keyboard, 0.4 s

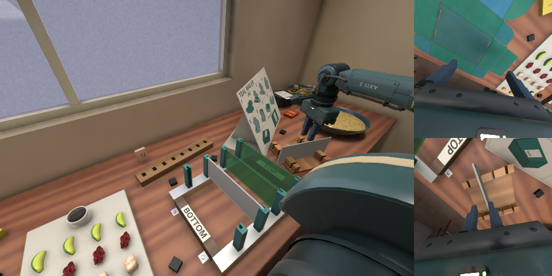R 360 355 503, -1 100 -1, -17 1 99, 24. L -521 275 -88, 0 100 0, 58 0 81, 110. Base. Camera 491, 0 59 81, 100 0 0

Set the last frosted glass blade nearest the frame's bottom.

R> d18 f15 w11 q5
